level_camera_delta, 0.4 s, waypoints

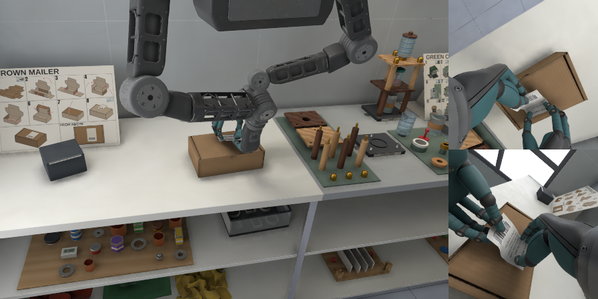R 46 669 1116, 1 100 -4, -95 -1 -31, 40, tips 15 19 124, 21 74 125, 4 74 125, -12 75 122. L 73 649 1047, -32 49 81, -18 -87 46, 0, tips 15 -41 124, 22 -49 125, 5 -52 125, -12 -47 122. Base. Camera 762, 3 55 84, 100 -5 0

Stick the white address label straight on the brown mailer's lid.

R506513502500500500501t500501500i500500500m500500500r500500500 L500500500t505471486i497516493m500508496r500500500 B500500500
